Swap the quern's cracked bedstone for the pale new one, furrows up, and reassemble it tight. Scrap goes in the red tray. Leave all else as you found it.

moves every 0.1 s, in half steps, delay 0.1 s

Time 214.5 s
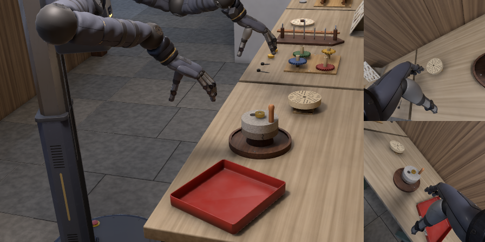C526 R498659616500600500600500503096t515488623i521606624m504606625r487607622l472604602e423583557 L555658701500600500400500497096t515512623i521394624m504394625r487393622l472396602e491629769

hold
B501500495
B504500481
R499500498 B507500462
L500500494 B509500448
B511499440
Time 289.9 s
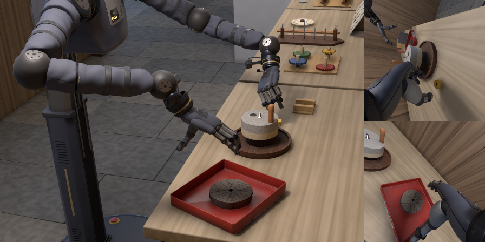C526 R507676565500600499600500490096t515471613i521622614m504623615r487623611l471619591e406609554 L568698672540587470560500580027t515483624i515424625m506456575r490460566l479461559e506643752

Le479530477
Le480528475
L500500500
hold
hold
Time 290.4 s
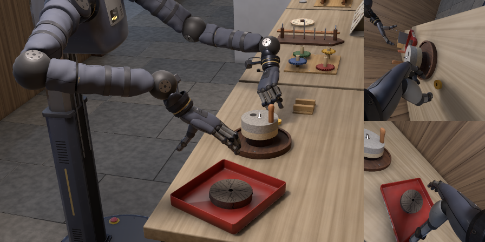C526 R507676565500600499600500490096t515471613i521622614m504623615r487623611l471619591e406609554 L568699672540587470560500580027t515483624i515424625m506456575r490460566l479461559e502648748

hold
hold
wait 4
L500516500
L500532500t500497500i500503500
L498540499t500494499i500504499m500500499
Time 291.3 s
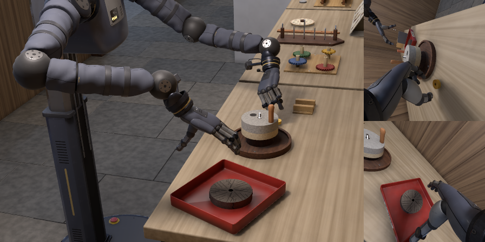C526 R507676565500600499600500490096t515471613i521622614m504623615r487623611l471619591e406609554 L568702672540587470560500580027t515482624i515425625m506456575r490460566l479461559e502649747

L498538499t500498500i500502500
L498532499t500494499i500505499
L500524500t500501500i500499500
L500514500m500500501
hold
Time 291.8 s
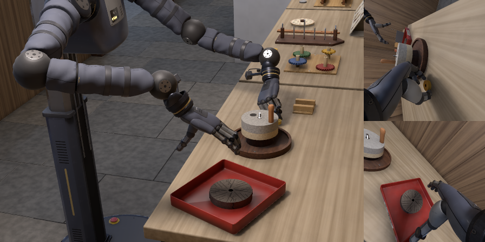C526 R507676565500600499600500490096t515471613i521622614m504623615r487623611l471619591e406609554 L568710671540587470560500580021t515478624i516427625m506456574r490460566l479461559e501650743

hold
Lt500497501i500502501
Lt500496501
Lt500496500i500504500
Lt500494500i500505500
Lt500495500i500505500
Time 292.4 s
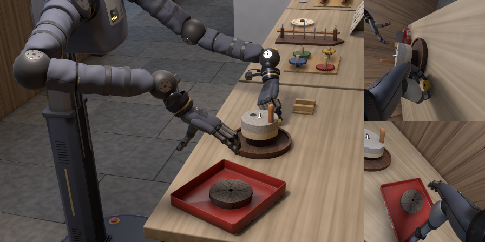C526 R507676565500600499600500490096t515471613i521622614m504623615r487623611l471619591e406609554 L568710671540587470560500580017t515475625i516430625m506456575r490460566l479461559e501650743

Lt500495500i500504500
Lt500497499i500503499
Lt501490497i501510497m500500498r500499499l500500499
Lt501484495i502516495m500500497r500500497l500500497
Lt501482494i502518494m500500497
Li502518495m500500497r500500497l501500497
Lm500500497r500500497l501499498
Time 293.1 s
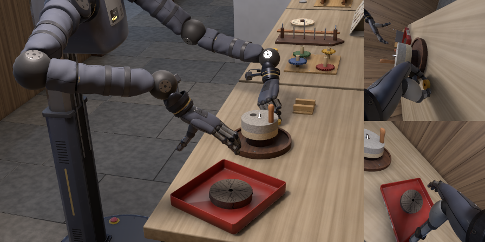C526 R507676565500600499600500490096t515471613i521622614m504623615r487623611l471619591e406609554 L568710672540587470560500580012t515471624i515433625m506456572r490460563l479461557e501650743

Lm500500497l501499498
Lm500500497r500500497l500500498
hold
L500496500m500500497r500499497l500500498
L500484500
